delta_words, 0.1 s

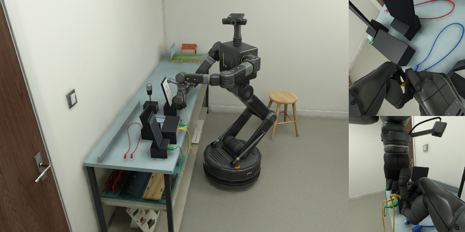R 2 956 1893, 17 58 -79, -76 -44 -48, 1, tips 18 35 106, 18 56 108, 7 45 63, -10 44 56, -22 42 50. L 13 956 1898, 27 89 36, 40 -44 80, 2, tips 18 -34 105, 19 -59 107, 6 -44 70, -10 -41 63, -21 -40 57. Base. Camera 1078, -2 47 88, 100 5 0

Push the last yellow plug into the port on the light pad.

R right 0 tipaway 0 close 1t503519489i505482488m500500500r500500500l500500500 L away 1 tipaway 0 close 2t500495498i501509496m500500500r500500500l500500500 B500500500
